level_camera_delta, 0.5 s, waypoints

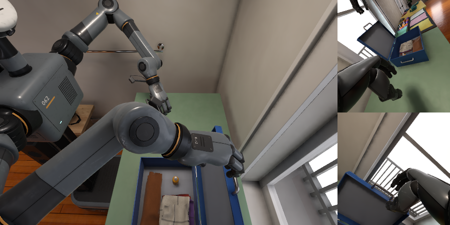R 100 369 166, 26 97 -1, 97 -26 -3, 40, tips 17 19 123, 26 75 125, 6 75 124, -15 75 121. L -60 614 546, 5 100 -8, -50 9 86, 44, tips 16 -16 124, 26 -77 125, 6 -77 125, -15 -77 121. Base. Camera 825, -2 76 65, 100 2 0

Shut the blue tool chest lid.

R500501500500500500501t500500500i500500500m500500500r500500500 L500397499500500500501t500500500i500500500m500500500r500501500 B500500500
